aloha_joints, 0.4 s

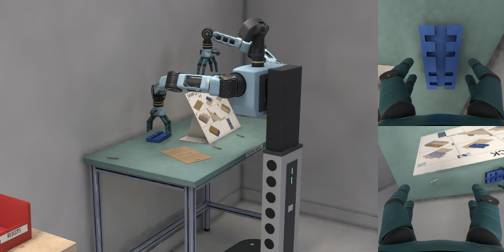R joints 115 34 -95 65 -75 107 123, 554 -233 1200, 0 0 -100, 0 100 0, 112, tips 19 -66 131, 19 66 131, -19 66 131, -19 -66 131. L joints 94 19 -117 58 -72 70 51, 593 158 914, 0 0 -100, 96 28 0, 102, tips 19 59 131, 19 -59 131, -19 -59 131, -19 59 131. Torso joints 738. Base. Camera -1389 2265 1684, 62 -74 -25, -77 -64 -1
[1.641, 0.335, -2.050, 1.017, -1.262, 1.223, 0.895, 0.91, 0.019, 0.059, 0.131, 0.019, -0.059, 0.131, -0.019, -0.059, 0.131, -0.019, 0.059, 0.131, 2.004, 0.588, -1.652, 1.130, -1.309, 1.866, 2.138, 1.00, 0.019, -0.066, 0.131, 0.019, 0.066, 0.131, -0.019, 0.066, 0.131, -0.019, -0.066, 0.131, 0.738, 0.000, 0.000, 0.000]

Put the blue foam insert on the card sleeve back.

[1.577, 0.307, -2.062, 0.969, -1.282, 1.174, 0.898, 0.91, 0.019, 0.059, 0.131, 0.019, -0.059, 0.131, -0.019, -0.059, 0.131, -0.019, 0.059, 0.131, 2.004, 0.588, -1.652, 1.131, -1.309, 1.866, 2.139, 1.00, 0.019, -0.066, 0.131, 0.019, 0.066, 0.131, -0.019, 0.066, 0.131, -0.019, -0.066, 0.131, 0.738, 0.000, 0.000, 0.000]
